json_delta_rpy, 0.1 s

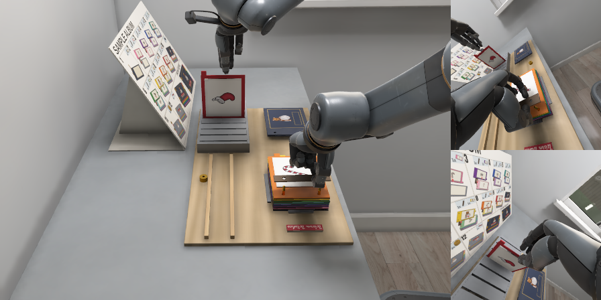R 670 -208 187, 1 -6 -100, 11 -99 6, 9, tips 17 34 124, 25 60 125, 6 60 125, -13 40 66. L 468 90 73, -1 -1 -100, -31 95 0, 6, tips 17 -30 108, 25 -60 109, 6 -45 64, -13 -42 57. Base. Camera 551 816 582, 10 -84 -53, -99 -11 -1

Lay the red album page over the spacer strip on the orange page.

{"left": {"grip": 0.00}}
